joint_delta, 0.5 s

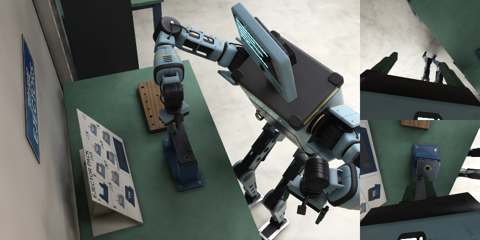R joints 153 44 -114 112 112 -82 155, 461 -206 181, 0 0 -100, -100 6 0, 23. L joints 147 72 -84 115 -67 115 -122, 388 372 278, -1 0 -100, 17 -99 0, 110. Torso joints 375. Base. Camera 1078 646 1510, -38 -51 -77, -79 62 -1

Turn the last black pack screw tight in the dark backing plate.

R528636596526520347407549 L500501500500500500500500 B500500500
